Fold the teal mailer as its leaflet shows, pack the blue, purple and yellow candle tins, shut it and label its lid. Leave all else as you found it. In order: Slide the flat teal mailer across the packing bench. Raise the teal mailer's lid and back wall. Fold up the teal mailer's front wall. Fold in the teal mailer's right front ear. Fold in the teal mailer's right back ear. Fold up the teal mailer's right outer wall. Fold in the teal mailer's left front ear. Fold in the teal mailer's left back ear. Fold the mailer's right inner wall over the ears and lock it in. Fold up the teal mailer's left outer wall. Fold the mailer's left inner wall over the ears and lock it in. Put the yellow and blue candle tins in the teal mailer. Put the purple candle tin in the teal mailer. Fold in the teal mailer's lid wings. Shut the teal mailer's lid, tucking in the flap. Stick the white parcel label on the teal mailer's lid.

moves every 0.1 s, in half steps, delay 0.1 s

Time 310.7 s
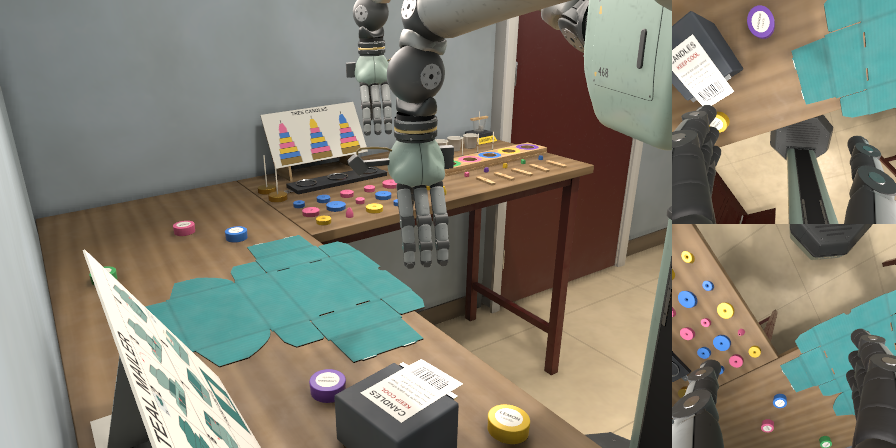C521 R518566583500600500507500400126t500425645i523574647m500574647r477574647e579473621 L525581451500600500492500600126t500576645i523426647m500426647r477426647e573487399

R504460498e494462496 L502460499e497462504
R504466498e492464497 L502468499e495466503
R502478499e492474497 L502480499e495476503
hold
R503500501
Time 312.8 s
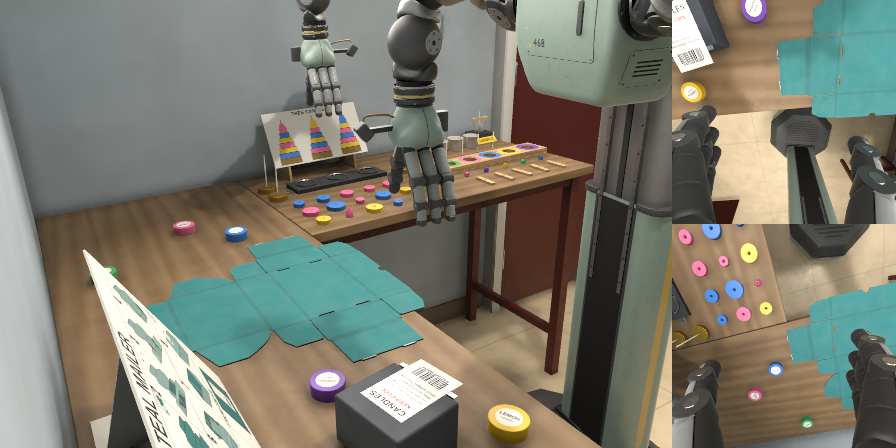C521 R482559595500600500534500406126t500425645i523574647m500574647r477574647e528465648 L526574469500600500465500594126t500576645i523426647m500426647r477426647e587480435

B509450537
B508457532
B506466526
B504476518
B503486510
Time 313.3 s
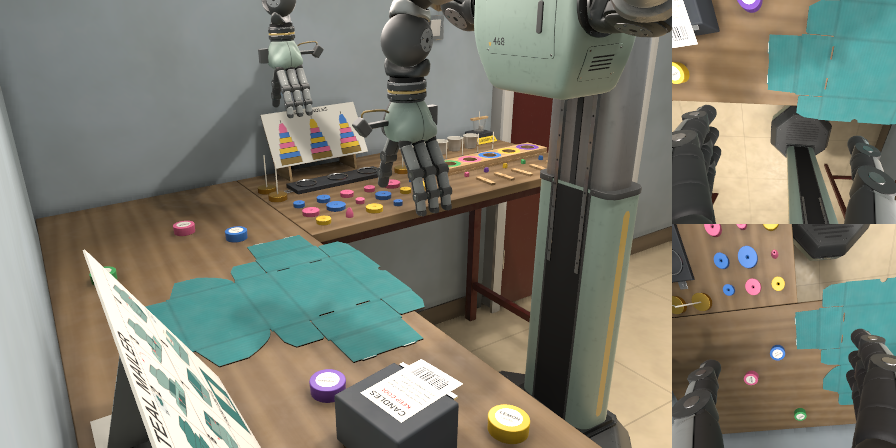C521 R466559596500600500546500411126t500425645i523574647m500574647r477574647e507465654 L525574477500600500454500589126t500576645i523426647m500426647r477426647e590480449

hold
hold
hold
hold
hold
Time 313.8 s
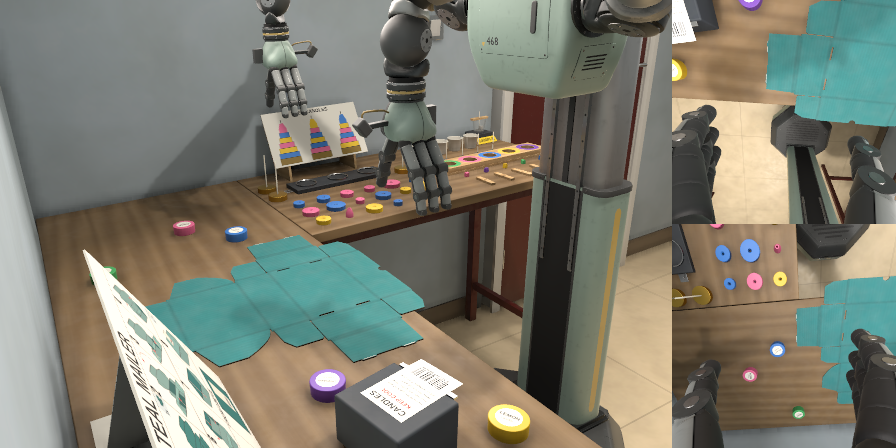C521 R465559595500600500547500412126t500425645i523574647m500574647r477574647e506465655 L525574477500600500453500588126t500576645i523426647m500426647r477426647e590480449

hold
hold
hold
hold
hold
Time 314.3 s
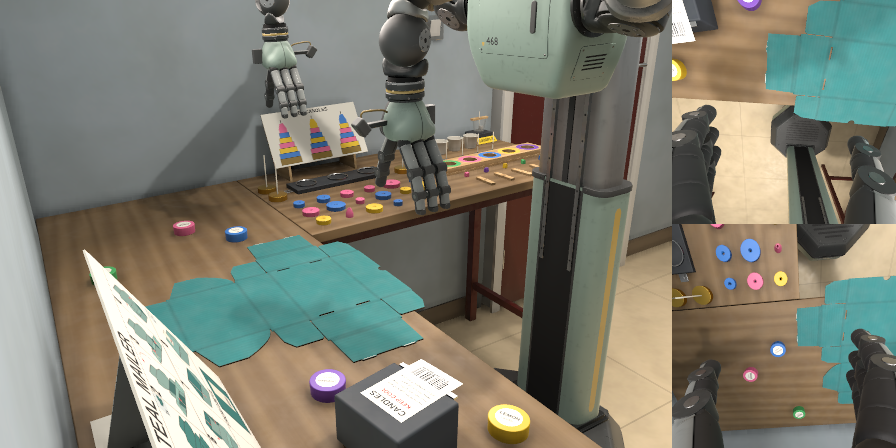C521 R465559596500600500547500411126t500425645i523574647m500574647r477574647e506465655 L524574478500600500453500588126t500576645i523426647m500426647r477426647e589480449

R503498501
R501498506500502500500
R499496512501504502500
R495492518499504503500
R494490525499506503500
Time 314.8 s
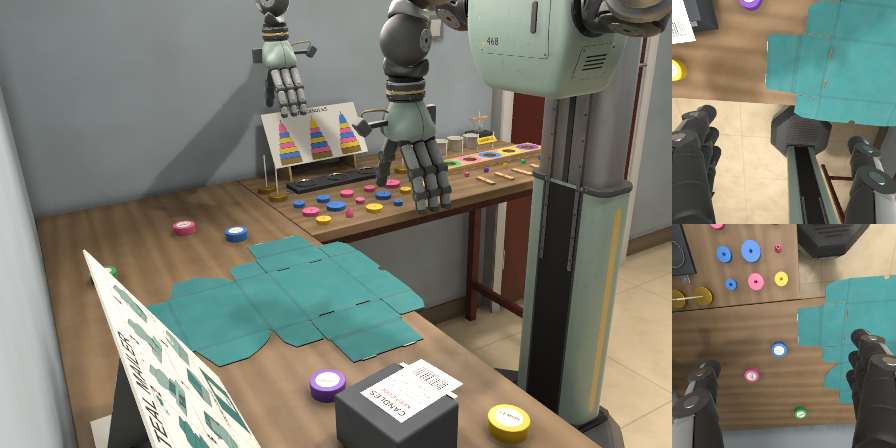C521 R464559597500600500545500411126t500425645i523574647m500574647r477574647e507465657 L524574477500600500453500588126t500576645i523426647m500426647r477426647e589480449

R494488529499510503500e510492513
R493488537499512503500e513490514
R491488542499512503500e514494520
R491488546499514503500e516498525
R493488550497516504500e518498529
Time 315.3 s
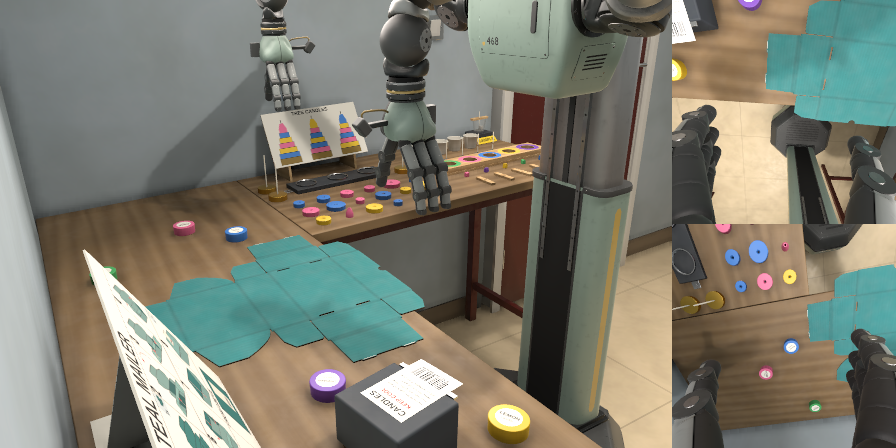C521 R461556607497600499536500407126t500425645i523574647m500574647r477574647e511464664 L525574477500600500453500588126t500576645i523426647m500426647r477426647e589480449

R494488554497516504500e522500534
R496490557497518504500e523502535
R499492560497518504500e524506537
R501494559495520503500e525508539
R504500560494520501500e526512541
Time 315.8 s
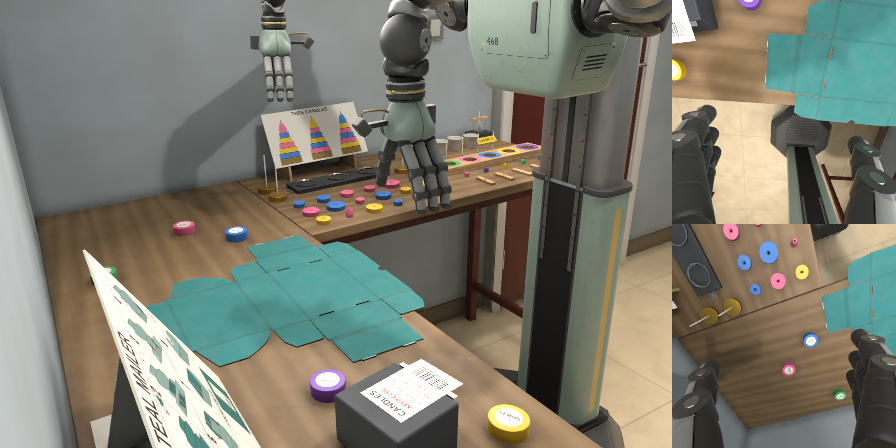C521 R459554622494600496521497402126t500425645i523574647m500574647r477574647e519466675 L525574478500600500453500588126t500576645i523426647m500426647r477426647e589480449

R508506558493520499500e529516542
R512510554491520500500e528522540
R516514548490520498500e527528543
R520520542489520496500e524534542
R521526534489520494500e522536538
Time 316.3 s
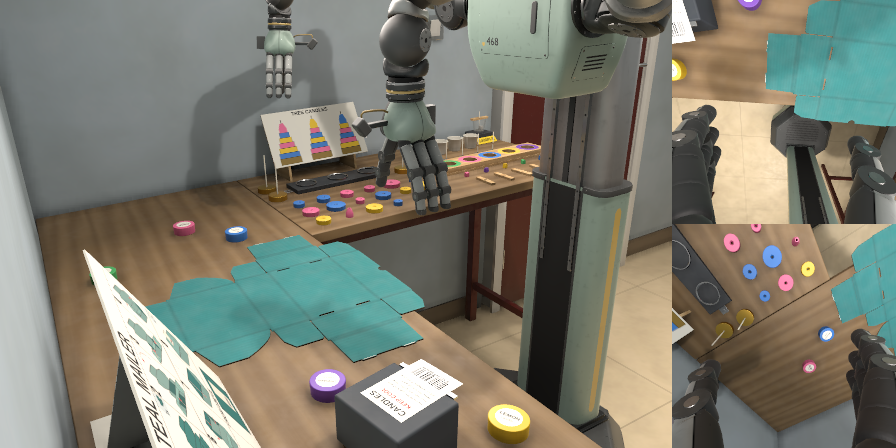C521 R461557636494599488502488401126t500425645i523574647m500574647r477574647e527473688 L524574478500600500453500588126t500576645i523426647m500426647r477426647e589480449

R524532527487518495500e521542534
R525536515486514493500e521546534
R528540502485512492500e514552529
R528544489483512492500e509558524
R529544477483508492500e504560518
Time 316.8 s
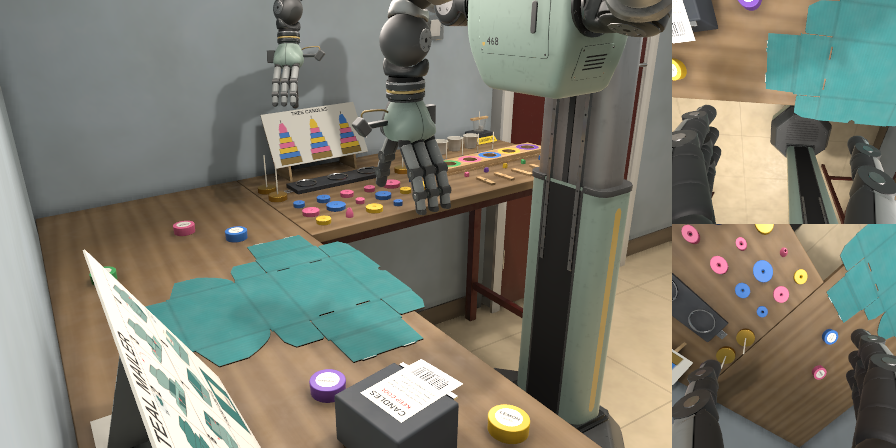C521 R467566641497597476487476404126t500425645i523574647m500574647r477574647e532484696 L525574478500600500453500588126t500576645i523426647m500426647r477426647e589480449

R529544464484504490500e494564511
R531544452483502488500e486570504
R530540442484500490500e484570499
R529536431485498492500e478570495
R531532421485494492500e473570486
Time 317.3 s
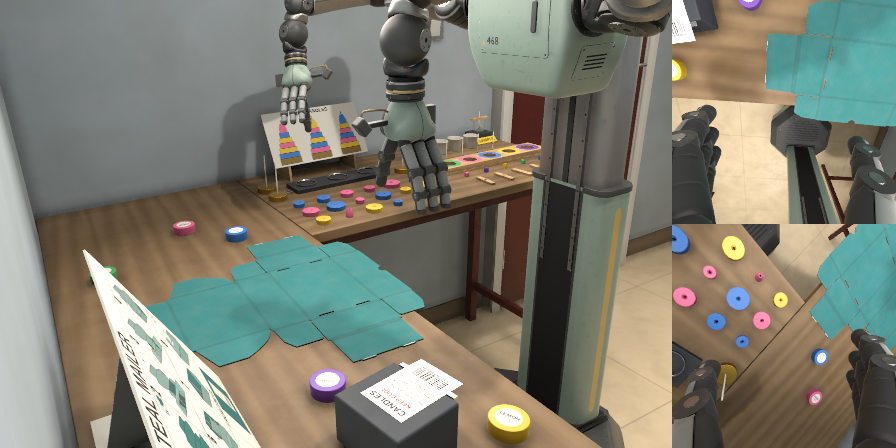C521 R473578630505592461480463409126t500425645i523574647m500574647r477574647e531500699 L524574478500600500453500588126t500576645i523426647m500426647r477426647e589480449

R531526415485490492500e467562478 Le496500502
R532522412488488493500e460554472
R529512407490486494500e456546463
R534510407493484494500e454542458
R533504410494482496500e452530454
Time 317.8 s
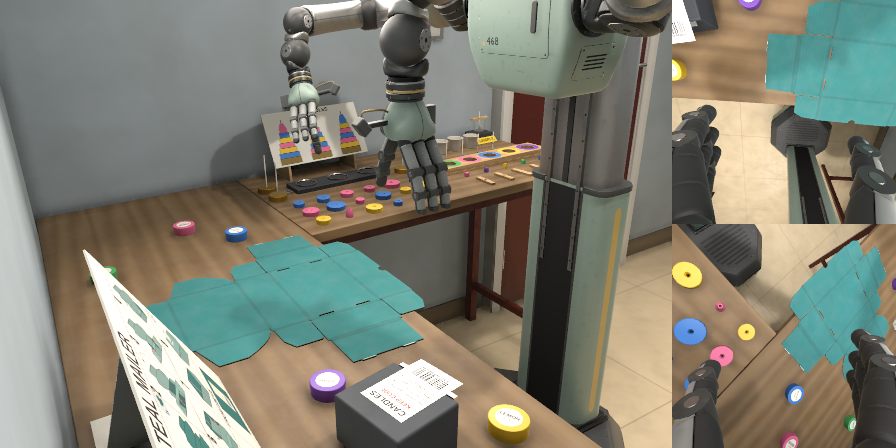C521 R482586604517586451486453413126t500425645i523574647m500574647r477574647e520517691 L524574478500600500453500588126t500576645i523426647m500426647r477426647e589480449

R533500416496482497500e453522451
R534496418497480499500e451510448
R535494424501480502500e449504442
R532492432504480503500e450492442
R531490439504480505500e452484441
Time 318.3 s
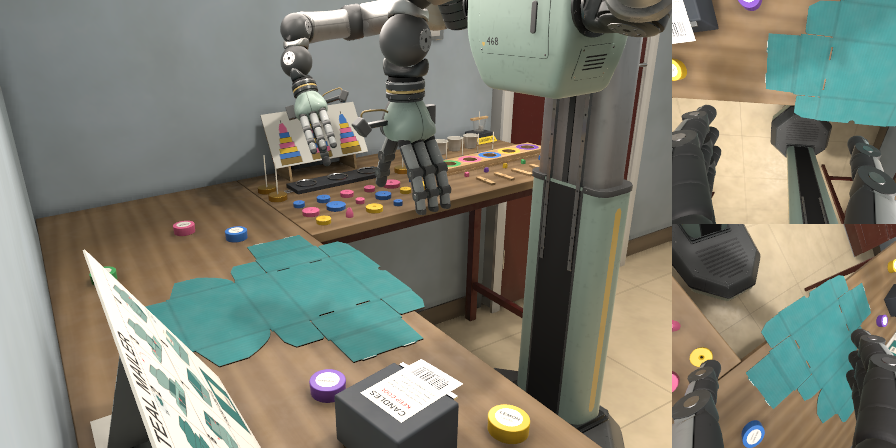C521 R489586584526585453500452412126t500425645i523574647m500574647r477574647e510520680 L524574478500600500453500588126t500576645i523426647m500426647r477426647e589480449

R526490448506480508500e458476444
R523490456509480509500e462474443
R521490464511482508500e464468442
R518488472511484510500e468460446
R512490479512486512500e472460449
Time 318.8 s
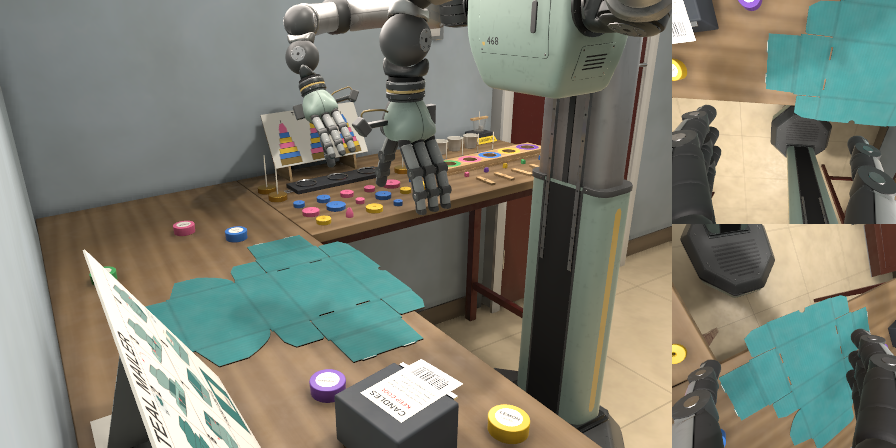C521 R496584570528590466521460411126t500425645i523574647m500574647r477574647e498511663 L524574477500600500453500588126t500576645i523426647m500426647r477426647e589480449

R508490483513486514500e476456449
R504490489513488514500e481452456
R500490496513488514500e487450458
R496488500513490514500e490454460
R493486503513492514500e493454466
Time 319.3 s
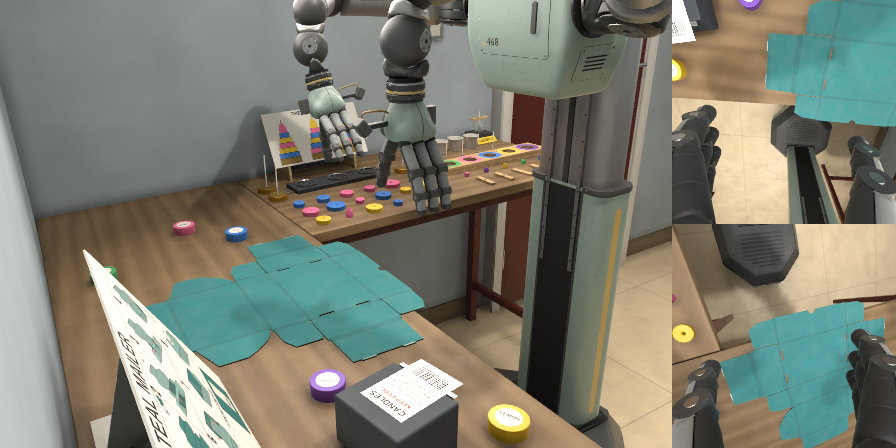C521 R497582567520596479535473410126t500425645i523574647m500574647r477574647e494501654 L525575477500600500453500588126t500576645i523426647m500426647r477426647e589480449

R493488508512494512500e497454466
R491488509512494512500e498458468
R489488510512496512500e500462471
R487488510510496511500e502464477
R489490510510496511500e502468477
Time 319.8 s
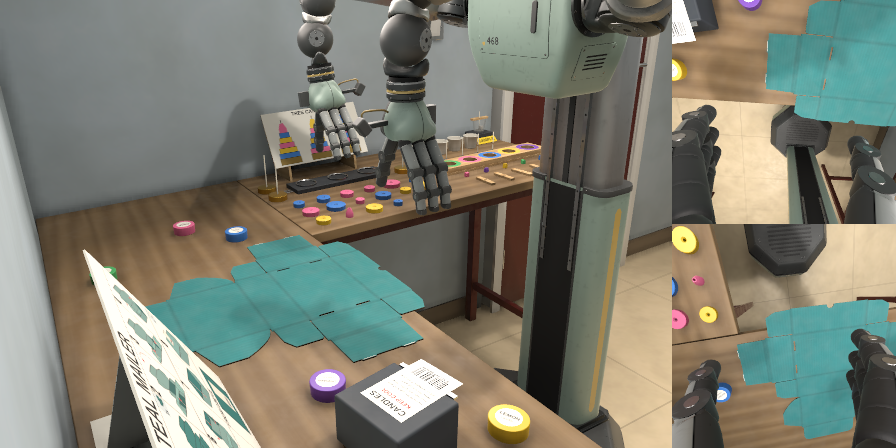C521 R493579569510599491542488410126t500425645i523574647m500574647r477574647e493489646 L525574477500600500453500588126t500576645i523426647m500426647r477426647e589480449

R489488510507498510500e503472479
R491490509506498508500e503478483
R493492508505500506500e502482486
R494494507504500505500e502486486
R496494506504500505500
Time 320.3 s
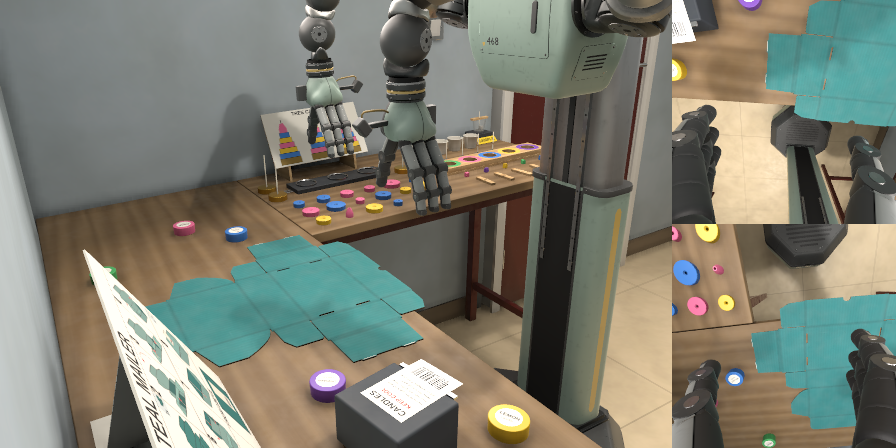C521 R490577572502600498544498410126t500425645i523574647m500574647r477574647e495481642 L525574477500600500453500588126t500576645i523426647m500426647r477426647e589480449

hold
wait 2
R503498501
hold
R505496502
hold
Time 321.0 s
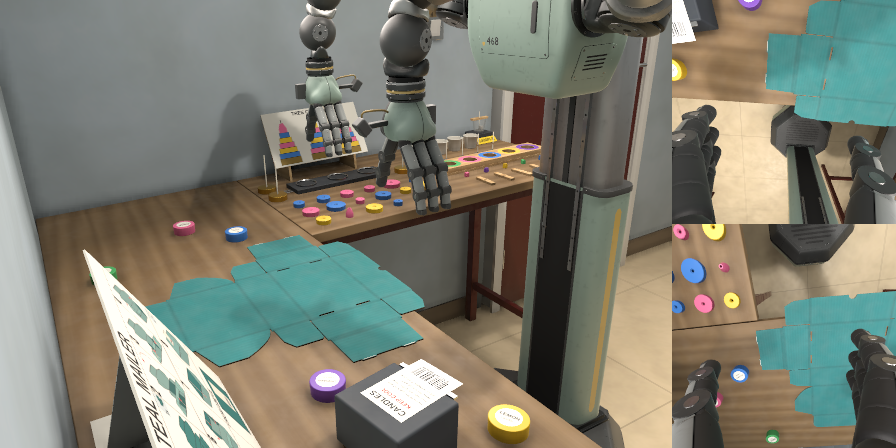C521 R489576572500600500544500410126t500425645i523574647m500574647r477574647e495480642 L525574477500600500453500588126t500576645i523426647m500426647r477426647e589480449

hold
hold
R497506499t500501500i500499500m500499500r500499500 L501504502501488502500t500498501i500501501m500501501r500501501
R493512499t500506502i500497501m500497501r500497501 L500510500501474502500t500493502i500504501m500504501r500504501
R490520498t500503500i500497500m500497500r500497500 L498516501502460504500t500497500i500503500m500503500r500503500
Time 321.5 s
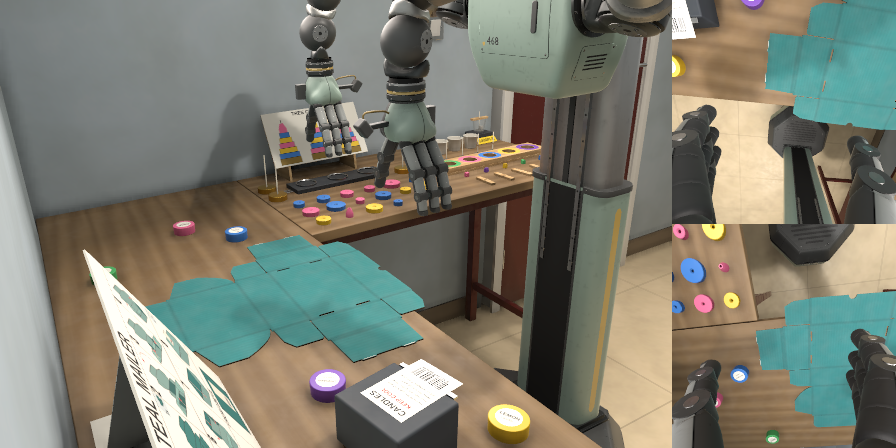C521 R488577572500600500545500410126t500426646i523573647m500573647r477573647e495481641 L524576477499600500445499583126t500574646i523427647m500427647r477427647e589481449

R488524497t500503501i500498500m500498500r500498500 L496518500501450506500t500496501i500502500m500502500r500502500
R488528497t500512504i500494502m500494502r500494502 L498520501501446506500t500488504i500506502m500506502r500506502
R485528496t500500499i500499499m500499499r500499499 L498522501503444505500t500500499i500501499m500501499r500501499
R486528498t500500498i500497499m500497499r500497499 L496522502503444505500t500500498i500502499m500502499r500502499
R486528498t500499497 L496522502501444506500t500502497i500501498m500501498r500501498
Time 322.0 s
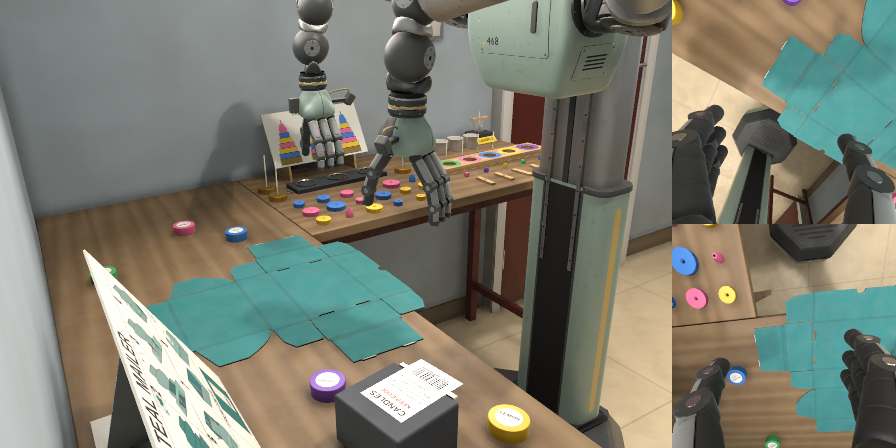C521 R484585571500600500545500410118t500432647i523567647m500567647r477567647e493485639 L523581477494600501412495547118t500568647i523432647m500432647r477432647e590487446

R486526498i500496499m500496499r500496499 L498520501501446506500t500499498i500503499m500503499r500503499
R486526498t500504499i500495500m500495500r500495500 L498520501501446506500t500497499i500504500m500504500r500504500e494514501
R488526497i500495500m500495500r500495500 L496520502503446505500t500496500i500505500m500505500r500505500
R486528498t500505500i500495500m500495500r500495500e495512485 L496520502503444505500i500505500m500505500r500505500
R485528496t500503500i500495500m500495500r500495500e495510485 L496520500503444505500t500497500i500505500m500505500r500505500
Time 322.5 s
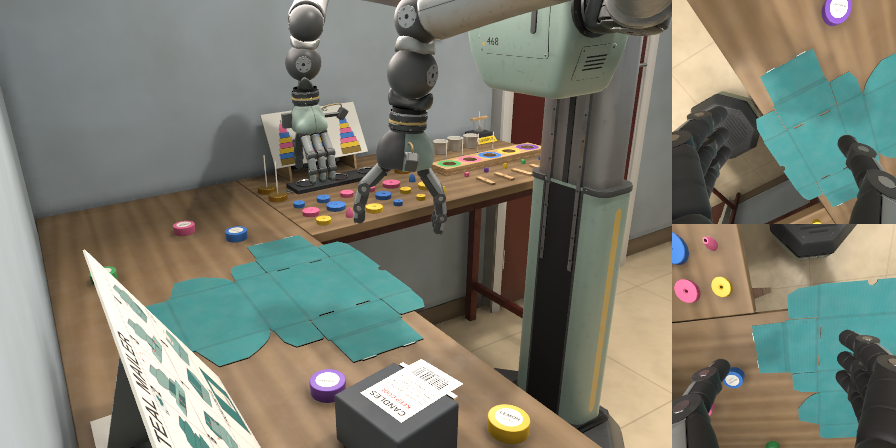C521 R480593570500600500544500410107t500436645i523561647m500561647r477561647e491489636 L521587477490599498401490497109t500565645i523439647m500439647r477439647e590492445

R485526496t500504500i500495500m500495500r500495500 L496522502500444504500t500496500i500505500m500505500r500505500
R486526498t500506500i500495500m500495500r500495500 L496522502500446504500t500493500i500505500m500505500r500505500
R486528498t500504500i500495500m500495500r500495500 L498522501502446504500t500496500i500505500m500505500r500505500
R486528498t500506500i500495500m500495500r500495500 L496520502504446503500t500494500i500505500m500505500r500505500
R488526497t500504500i500495500m500495500r500495500 L496520502504444500500t500497499i500506500m500506500r500506500
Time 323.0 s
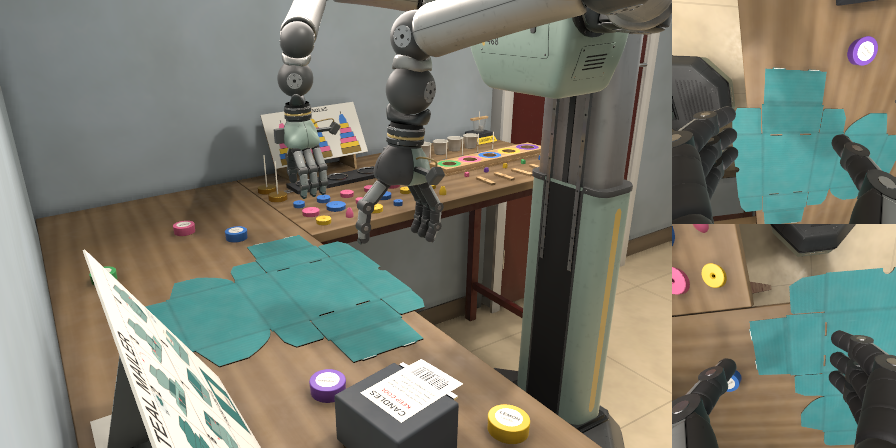C521 R475600569500600500544500410093t500442645i523553646m500553646r477553646e490493632 L520594477489599494416487448095t500558645i523446646m500446646r477446646e587498446

R488526497t500506500i500495500m500495500r500495500 L496520500504444498500t500497499i500505500m500505500r500505500
R486526498t500508500i500495500m500495500r500495500 L496520500504444498500t500497500i500505500m500505500r500505500
R485526496498498501500t500509500i500495500m500495500r500495500 L496520502506444499500t500497500i500504500m500504500r500504500
R486526498t500505500i500496500m500496500r500496500 L496520502506446499500t500495500i500505500m500505500r500505500e485516509
R488522499t500513500i500491500m500491500r500491500 L498522501505446497500t500495500i500504500m500504500r500504500e478502515
